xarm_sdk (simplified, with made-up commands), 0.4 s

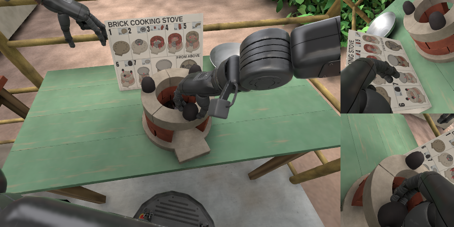R 356 17 994, 1 -1 -100, 43 90 0, 39, tips 15 18 124, 24 71 126, 6 72 125, -10 42 56, -22 42 51. L 519 384 1059, 0 0 -100, -37 93 0, 85, tips 15 4 125, 24 -96 126, 6 -96 125, -10 -40 66, -21 -39 60. Base. Head 11 52. Camera 97 17 1343, 56 12 -82, 20 -98 -1
right.set_servo_cartesian([356.1, 17.2, 994.3, -179.8, 0.7, 154.7])
right.set_gripper_position(343)
right.move_thumb(14.9, 18.0, 124.5)
right.move_index(23.9, 71.4, 125.6)
right.move_middle(6.3, 72.0, 125.4)
right.move_ring(-10.1, 42.0, 56.1)
right.move_little(-22.1, 42.1, 50.7)
left.set_servo_cartesian([519.1, 384.0, 1058.5, 179.9, -0.1, -158.3])
left.set_gripper_position(753)
left.move_thumb(14.5, 3.6, 124.6)
left.move_index(23.8, -96.5, 125.6)
left.move_middle(6.3, -96.4, 125.3)
left.move_ring(-9.9, -40.4, 66.1)
left.move_little(-21.2, -38.8, 59.9)
base.move(0.0, 0.0, 0.0)
head.move(11.5, 51.5)

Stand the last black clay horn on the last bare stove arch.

right.set_servo_cartesian([356.4, 17.0, 1007.5, -179.7, 0.7, 154.6])
right.set_gripper_position(460)
right.move_thumb(15.0, 10.5, 124.4)
right.move_index(23.9, 82.1, 125.5)
right.move_middle(6.3, 81.6, 125.4)
right.move_ring(-10.0, 42.0, 59.1)
right.move_little(-22.1, 40.1, 53.7)
left.set_servo_cartesian([519.2, 383.9, 1058.7, 179.8, -0.1, -158.3])
left.set_gripper_position(754)
left.move_thumb(14.7, 3.8, 124.5)
left.move_index(23.7, -96.7, 125.6)
left.move_middle(6.3, -96.4, 125.2)
left.move_ring(-10.0, -40.4, 65.3)
left.move_little(-20.9, -38.7, 59.9)
base.move(0.0, -0.2, 0.0)
